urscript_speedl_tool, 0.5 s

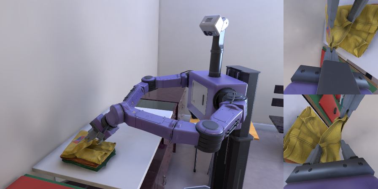R -227 508 919, -66 44 -61, -44 -88 -16, 62. L -228 459 819, -70 67 26, 64 74 -20, 4. Base. Camera 610, 0 30 95, 100 0 0

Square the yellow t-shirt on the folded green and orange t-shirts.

speedl(in_tool([0.000, 0.000, 0.000, 0.00, 0.00, 0.00]), a=5) # right
rq_move(87) # right
speedl(in_tool([-0.018, 0.045, 0.014, -0.06, 0.00, 0.00]), a=5) # left
rq_move(246) # left
set_base([0.000, 0.000, 0.000])
